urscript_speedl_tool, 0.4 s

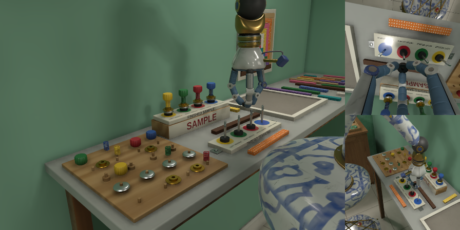R 199 226 773, 1 100 -1, -93 0 -38, 19, tips 0 -17 146, 16 9 146, -15 8 146. Base. Camera 314, -1 32 95, 100 4 0

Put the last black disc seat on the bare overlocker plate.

speedl(in_tool([-0.012, -0.128, 0.002, 0.01, 0.00, 0.30]), a=5)
rq_move(248)
set_thumb([0.000, 0.000, 0.000])
set_index([0.000, 0.000, 0.000])
set_middle([0.000, 0.000, 0.000])
set_base([0.000, 0.000, 0.000])
